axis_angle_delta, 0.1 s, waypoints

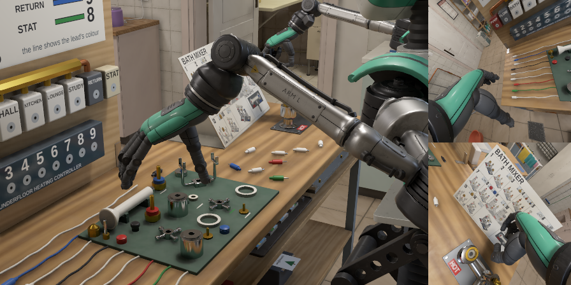R 560 -511 192, -1 0 -100, 91 42 -1, 19, tips 17 23 107, 17 71 108, 6 43 74, -10 40 66, -22 39 59. L 312 494 273, 1 0 -100, -88 -47 -1, 96, tips 15 12 123, 21 -106 124, 4 -106 125, -13 -107 122, -28 -104 102. Base. Camera -153 1168 648, 46 -81 -36, -87 -49 0

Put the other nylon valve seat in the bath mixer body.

right position: -0.4 5.3 0.0; rotation: -0.43 -0.26 0.87 1.0; gripper: 2.0; thumb: 0.0 -0.1 0.0; index: 0.0 0.0 0.0; middle: 0.0 0.0 0.0; ring: 0.0 -0.1 -0.1; little: 0.1 0.0 -0.2
left position: 0.0 0.0 0.0
base: 0.0 0.0 0.0
